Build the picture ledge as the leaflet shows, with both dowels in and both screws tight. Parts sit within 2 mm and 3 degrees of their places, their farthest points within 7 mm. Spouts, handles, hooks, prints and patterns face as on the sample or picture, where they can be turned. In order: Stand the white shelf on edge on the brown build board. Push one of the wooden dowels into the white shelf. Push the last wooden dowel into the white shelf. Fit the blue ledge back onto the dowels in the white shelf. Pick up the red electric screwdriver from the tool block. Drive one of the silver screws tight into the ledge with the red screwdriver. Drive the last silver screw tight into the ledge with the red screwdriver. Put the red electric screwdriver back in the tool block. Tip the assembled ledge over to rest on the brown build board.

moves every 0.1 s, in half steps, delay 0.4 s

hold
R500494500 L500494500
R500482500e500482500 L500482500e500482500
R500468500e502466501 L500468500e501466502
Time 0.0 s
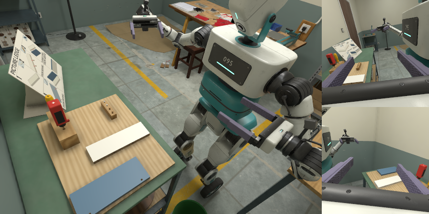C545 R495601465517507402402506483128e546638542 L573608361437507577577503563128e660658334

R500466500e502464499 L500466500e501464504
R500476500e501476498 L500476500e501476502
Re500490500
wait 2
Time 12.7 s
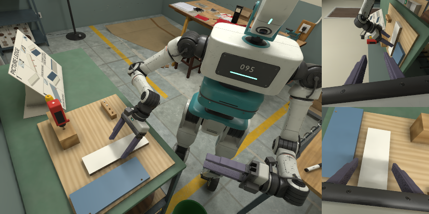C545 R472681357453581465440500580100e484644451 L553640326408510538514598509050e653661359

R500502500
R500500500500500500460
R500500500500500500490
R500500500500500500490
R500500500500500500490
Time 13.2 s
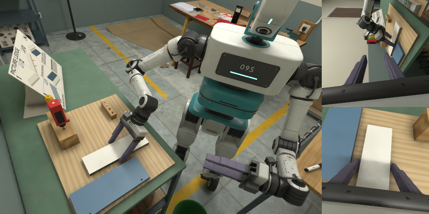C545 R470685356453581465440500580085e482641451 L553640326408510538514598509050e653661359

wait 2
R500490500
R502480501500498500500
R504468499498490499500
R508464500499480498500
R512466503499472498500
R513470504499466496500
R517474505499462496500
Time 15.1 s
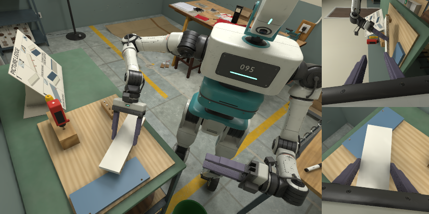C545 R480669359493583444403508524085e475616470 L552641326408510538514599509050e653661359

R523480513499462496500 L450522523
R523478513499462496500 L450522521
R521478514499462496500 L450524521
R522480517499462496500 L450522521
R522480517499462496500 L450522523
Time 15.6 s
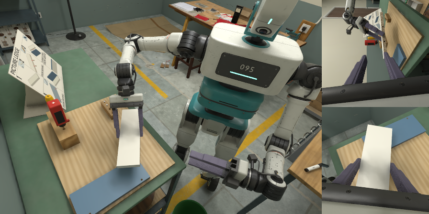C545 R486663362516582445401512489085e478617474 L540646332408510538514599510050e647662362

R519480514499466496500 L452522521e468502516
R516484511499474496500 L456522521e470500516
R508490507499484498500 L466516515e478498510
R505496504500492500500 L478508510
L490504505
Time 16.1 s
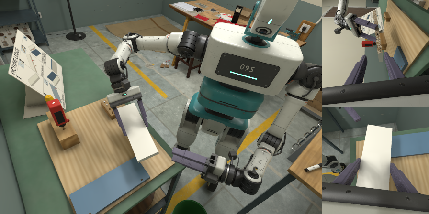C545 R492658366538580454412516455085e476615471 L526652338408510538514599509050e639662365

hold
L501500498
hold
hold
L500500500
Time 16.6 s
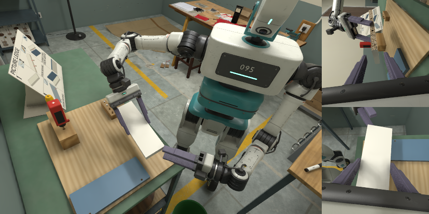C545 R494656368544580459418517446085e474613469 L520655341408510538514599509050e634662368

L498500501
L490502505
L481502509500498500500
L471502512
L463504518
L457504519
L455506518e481490492
L457506519e482490489
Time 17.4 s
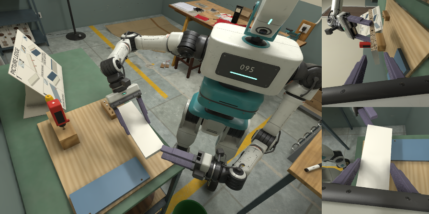C545 R494657368544580459418517446085e474613469 L517656341408510537514599510050e633662368

L464504515500500500460e483492493
L474502509500500500460e489494495
L486500506500500500460e495496494
hold
L499500502500500500469
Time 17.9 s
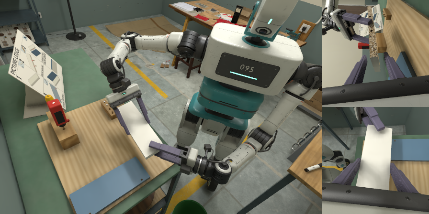C545 R494657368544580459418517446085e474613469 L506657346408510537514598510050e627660367

L500500500
hold
hold
hold
hold
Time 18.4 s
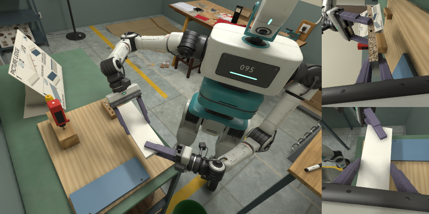C545 R494656367544580459418517446085e474613469 L502657348408510537514598510018e625659366

hold
R500500500500500500511
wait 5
R497494503
R492484506
R485472514500502500519 L502500501505498497500
R474462524498504499500 L504504501511498491500
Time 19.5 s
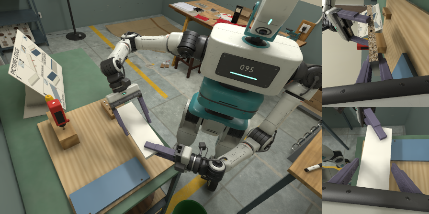C545 R494656367544580458418517446096e474613469 L502658348408511537515598509018e625659366

R467466536498508501500 L508510502517496484500
R460482545497514503500 L510514503523494478500
R458494552497518503460e545540540 L513518504526494474500
R455500554495520503460 L513518504526496474500
R455504554495520503460 L513518504527494472500
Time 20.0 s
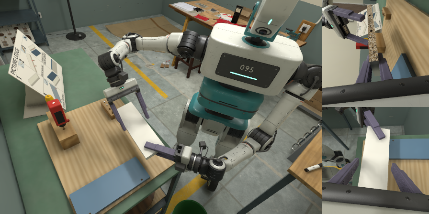C545 R490651371543579457417517447099e475616471 L503658348408513537519597512018e626659366

R455504554494520505500 L513518504527494472500
R455504556494520505460 L513516504527494472500
R455504556496520505460 L513516504527494472500e493496494
R455504556497520503476 L515518506527494472500
R453502553494520505500 L513516506526494474500
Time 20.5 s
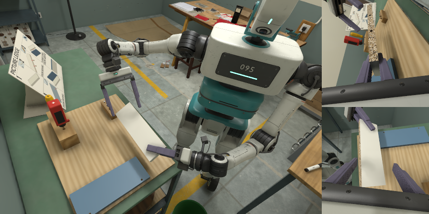C545 R478649384533578447409512461094e488627481 L506663349411528536540585534018e629658364

R456506550494520505500 L515516504526494474500
R462514545495520503500 L515518504527494472500
R469528535495520503500 L515518506527494472500
R477544520494522505500 L515516506526494474500
R487558509496522505500 L515516506524494474500
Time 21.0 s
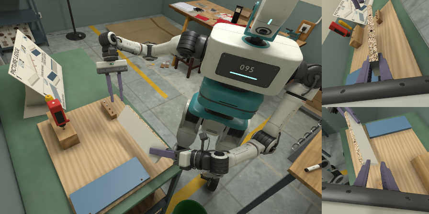C545 R466649399519576438402507479030e500634487 L510669350418543539558561554018e628657361

R493566502494520505500 L515514506525494472500
R494564498494518505500 L515516506526494474500e481486494
R496556499497516503500 L513516506526496476500e482488497
R498540499498512501500 L511518505520496481500e487492496
R500522500498508501500 L508520502512496487500
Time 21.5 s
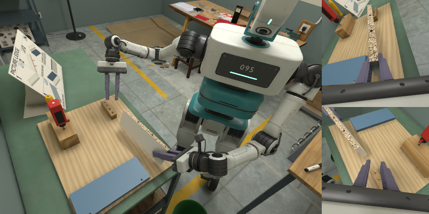C545 R458659408503573432400503498030e514641490 L514674351429554546567530569018e625654358

R500508500 L504518501
L502514501504500499500
L502510501
hold
hold
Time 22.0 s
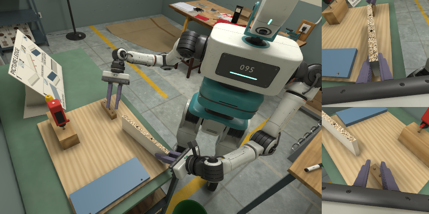C545 R457672407492570429401500511030e526648488 L517679353439559553567501574018e621651356

hold
hold
R498504499
R499508498
R499514498 L500502500
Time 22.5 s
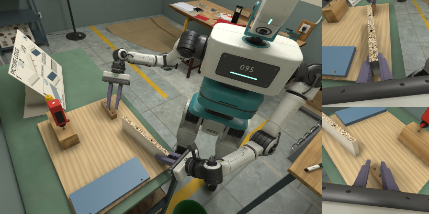C545 R457672407492570430401500512030e526648488 L517681353439557555566500575018e621651356

R499518498
R497520495
R497518495500500500470
R499512498
hold
R500502500
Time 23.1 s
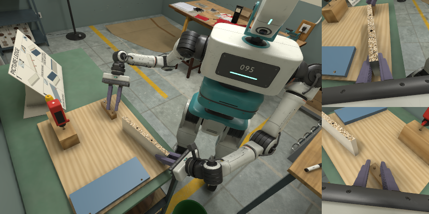C545 R457674407492570429401500512030e526649487 L517681353439557555567500575018e621651356

hold
hold
hold
hold
hold
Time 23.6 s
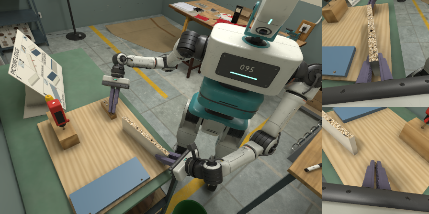C545 R457677406492570429401500512006e527649487 L517681353439557555567500574018e621651356

R500492500
R500480500
R506460495502496501500
R514446487502490501500
R528434475500480500500
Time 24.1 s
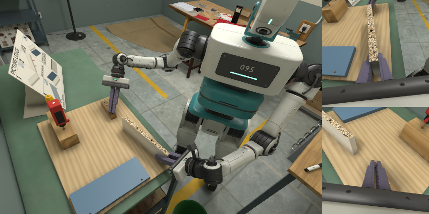C545 R457677406492570429401500512006e527649487 L517681353439557555567500574018e621651356

R544432463498470499500
R558444452498464499500
R569462443498462499500
R577480435500462500500
R582494432501462498500
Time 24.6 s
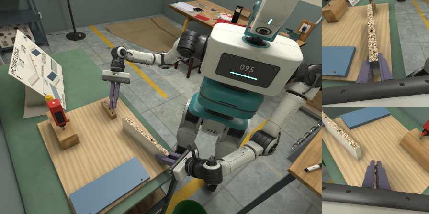C545 R460666403497571430400500504006e521646488 L517681353439557555567500574018e621651356

R583500430498462499500
R583502430498462499500
R580502434498462499500
R574500438498466499500
R556500452498474499500
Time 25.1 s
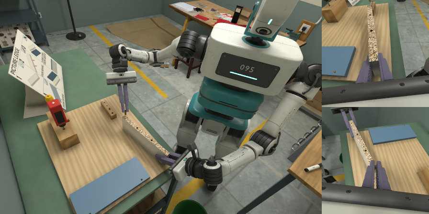C545 R479657388522571433405500469006e507642485 L517681353439558555567500574018e621651356

R536500469498484499500
R517500486498492499500
R504500495
hold
hold
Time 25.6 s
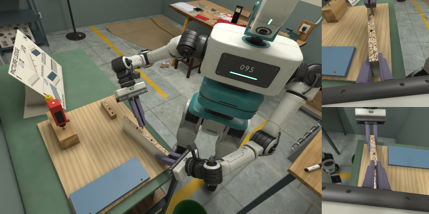C545 R499657371542571443419500441006e493639475 L517681353439558555567500574018e621651356

hold
hold
R506500493
R513502485
R522502473
R529502465
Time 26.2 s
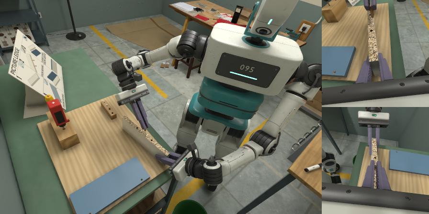C545 R502657369544570444422500438006e491639473 L517681353439558555567500574018e621651356

R527502464500500500500
R521502471
R514506481
R507510490
R503512497
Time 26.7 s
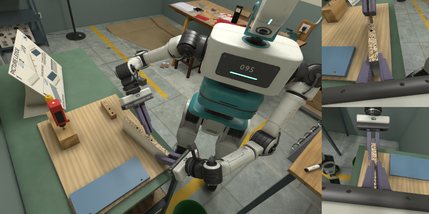C545 R507658363544570444422500438006e488638470 L517681353439558555567500574018e621651356

R500514500
R500514500
R498516499
R498518499
hold
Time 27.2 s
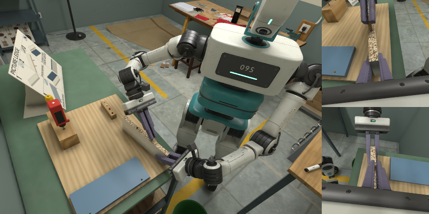C545 R510660359544570444422500438006e486638467 L517681353439558555567500574018e621651356

hold
R500512500
R500506500
R498500501
R497496503
R499500502
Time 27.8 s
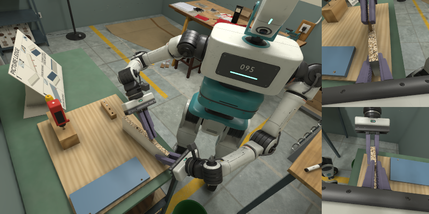C545 R510660359545569443422500438006e487638467 L517681353439558555567500574018e621651356

R500506500
R500512500
R499512502
R500510500
R500508500
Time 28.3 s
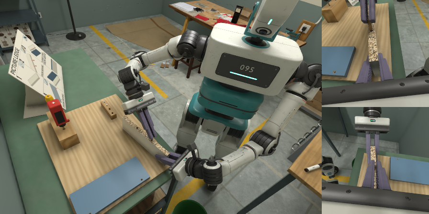C545 R509659359544570444422500438006e486638467 L517681353439558555567500574018e621651356

hold
hold
R500500500500500500500
hold
hold
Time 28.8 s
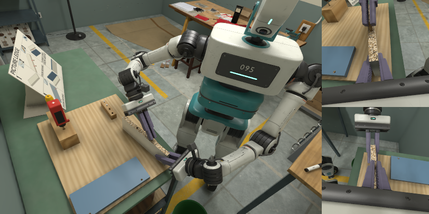C545 R509661359544570444422500438006e487639468 L517681353439558555567500574018e621651356

hold
R500500500500500500510
R500500500500500500509
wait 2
R500496500
R501484498502500501500
R497480495
R491488489
R487500488
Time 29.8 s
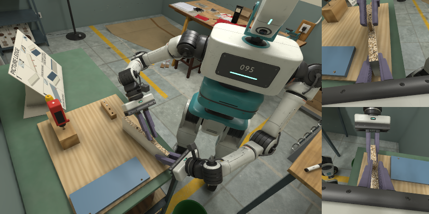C545 R509661359544570444422500438015e487639468 L517681353439558555567500574018e621651356

R490512493
R496522499
R496532499
R496534499
R496532499
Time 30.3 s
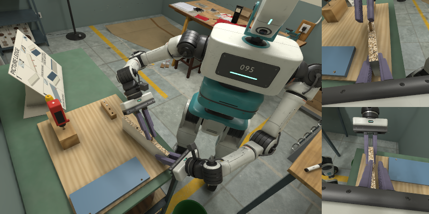C545 R508658357544570444422500438015e484637465 L517681353439558555567500574018e621651356

R496530499
hold
R496524499
L500502500498500499500
hold
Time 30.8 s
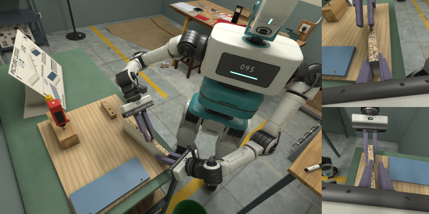C545 R508662357545569444422500438016e486638466 L517681353439558555567499575018e621651356

hold
R496514499
R494502500
R480488511503506503500
R464474525501512502515
R448480543499518502500
R432494555499524502500
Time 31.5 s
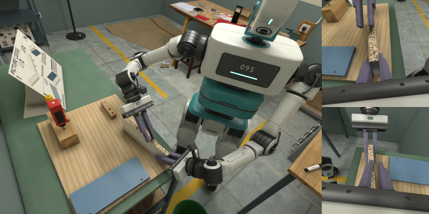C545 R508662357545569444422501438016e486638466 L517681353439558555567500575018e621651356

R422502561500526500500
R418504561502526501500
R417504563502526501500
R417504563500526500500
R417504563500526500500
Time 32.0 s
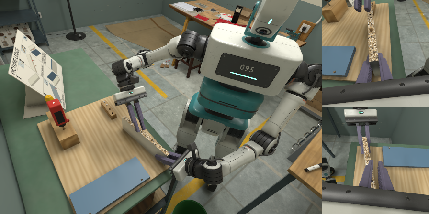C545 R494658368535570438413500451021e492639474 L517681353439558554567500575018e621651356

R417504563502528501500
R419504564502528501500
R421506564502526501500
R429514567500526500500
R443526567500528500500
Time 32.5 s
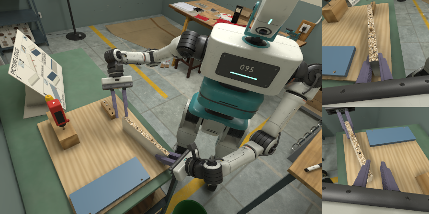C545 R472659385519570431404500473030e503641483 L517681353439558554567500575018e621651356

R466542567502528501500
R485552564502526501500
R496544551500518500500
R501530534500512500500
R502516515502506501500
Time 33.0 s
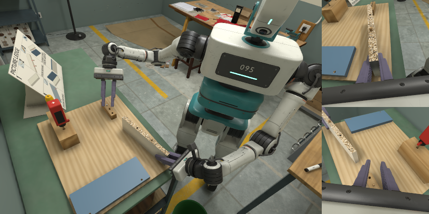C545 R453663403501570429400501499030e511642488 L517681353439558554567500575018e621651356

R501506504
hold
hold
R499504498
R499508496
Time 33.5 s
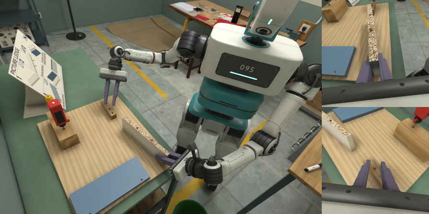C545 R453672413492571430401500512030e524645490 L517681353439558554567500575018e621651356

R499514496
R499518496
R500520494
R499518496499500502470
R499512498
R499506498
